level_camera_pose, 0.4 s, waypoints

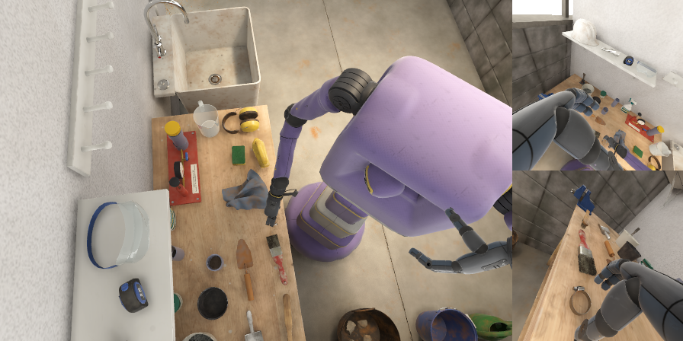R 76 1413 255, -4 100 -9, -34 -10 -94, 68, tips 17 -2 106, 26 82 107, 7 82 107. L 349 613 73, -43 61 67, 55 -41 73, 83, tips 17 11 104, 26 -92 107, 7 -92 107. Camera 1463, 0 95 32, 100 0 0
R519853314496600491466490406068t500500500i500500500m500500500 L587653268457561567555459573083t500500500i500500500m500500500

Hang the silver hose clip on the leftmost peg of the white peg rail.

R519862312500600501453501412068t500500499 L587653268457561567555460573083
